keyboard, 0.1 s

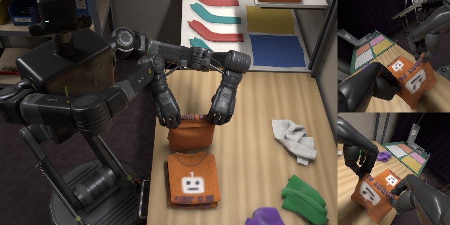R 24 1017 895, 20 98 8, 30 2 -95, 3, tips 10 35 124, 21 51 126, 4 54 128, -13 49 123, -28 49 109. L 146 1016 904, -21 98 6, 23 -1 97, 0, tips 22 -34 124, 21 -51 126, 4 -47 125, -13 -47 122, -27 -49 109. Base. Camera 2009, 0 74 68, 100 0 0

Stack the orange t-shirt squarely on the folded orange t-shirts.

R> f5 s9 x3 L> f5 s9
